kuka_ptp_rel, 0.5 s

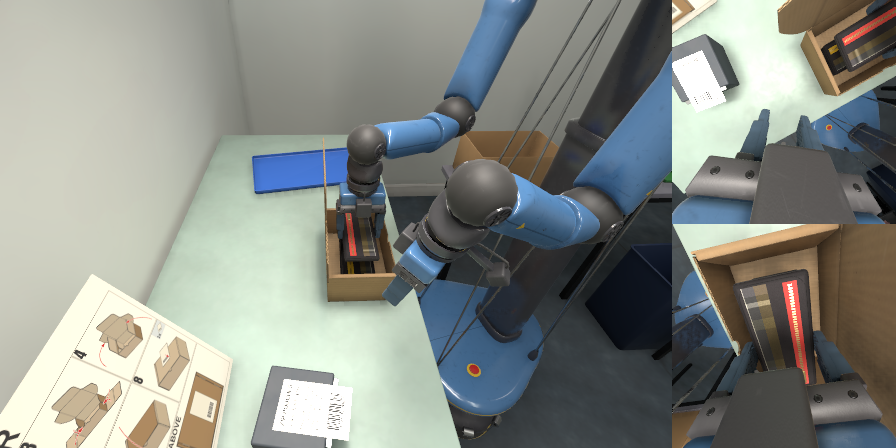R joints -26 19 83 0 -103 -50, 505 -10 110, 0 0 -100, 97 -24 0, 77. L joints 10 13 108 16 -111 -57, 526 233 205, 19 -22 -96, -81 -59 -2, 39. Torso joints 757. Base. Camera 732 532 635, -23 -72 -65, -96 28 2

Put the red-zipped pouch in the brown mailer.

R: PTP_REL {A1 0.02, A2 0.03, A3 -8.20, A4 0.00, A5 7.99, A6 0.00}
R: GRIP(88.1)
L: PTP_REL {A1 0.01, A2 -0.03, A3 0.06, A4 0.01, A5 -0.01, A6 0.00}
